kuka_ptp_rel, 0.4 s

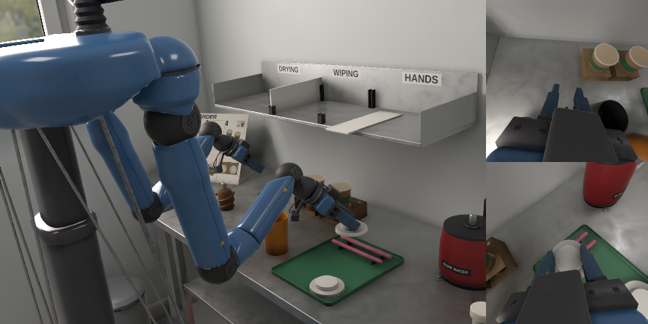R joints -12 5 113 -31 -81 39, 575 -224 114, 62 -39 -68, -53 -85 0, 50. L joints 6 9 119 11 -84 -12, 598 226 166, 69 -12 -71, -17 -99 0, 31. Torso joints 629. Base. Camera -349 -1077 724, 54 78 -31, 80 -59 -10

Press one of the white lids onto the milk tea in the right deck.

R: PTP_REL {A1 -3.60, A2 9.26, A3 -7.10, A4 5.07, A5 1.25, A6 -7.47}
R: GRIP(48.6)
L: PTP_REL {A1 0.00, A2 0.02, A3 -0.05, A4 0.00, A5 0.02, A6 0.00}
